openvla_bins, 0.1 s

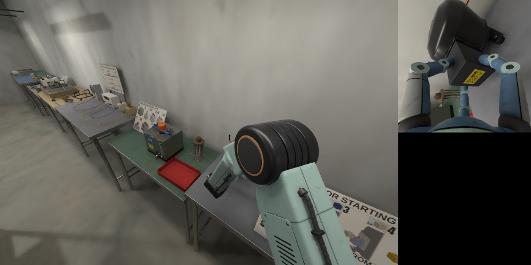R 207 175 751, 56 -12 82, -21 94 28, 56, tips 0 -30 145, 34 19 146, -34 19 146. Base. Camera 699, 0 -84 -55

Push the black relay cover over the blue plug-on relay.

130 127 131 128 128 128 73 128 128 128 128 128 128 128 128 128 128 128 128
